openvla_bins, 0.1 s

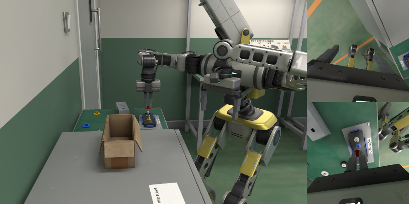R -25 15 1286, -1 95 32, 100 -2 9, 9. L 223 31 919, -1 95 31, -73 -22 65, 110. Base. Camera 503, 1 -95 -31

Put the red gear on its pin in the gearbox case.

129 136 122 128 128 128 1 128 128 128 128 128 128 255 128 128 128
